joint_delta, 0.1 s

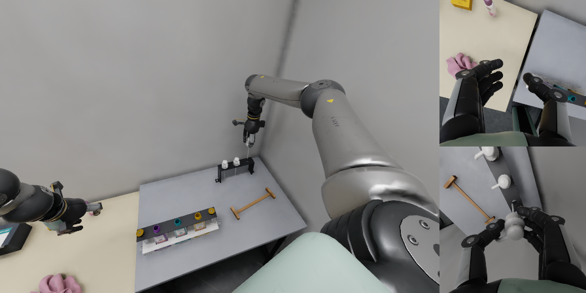R joints 100 47 -119 53 -76 18 129, 608 -520 1108, 0 0 -100, 84 -55 0, 30, tips 0 -22 144, 23 16 145, 0 26 147, -23 16 145. L joints 111 40 -124 112 -57 -11 -111, 578 205 1118, 35 -2 -94, 0 -100 3, 35, tips 0 28 144, 23 -25 147, 0 -25 146, -23 -25 146. Torso joints 924. Base. Camera 128 -45 1658, 64 -39 -66, -52 -86 0

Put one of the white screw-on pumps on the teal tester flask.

R559510467583490509328485t500509497i500499500m500487496r500499500 L499497501497499501504501t500500500i500500500m500500500r500500500 T501 B500500500
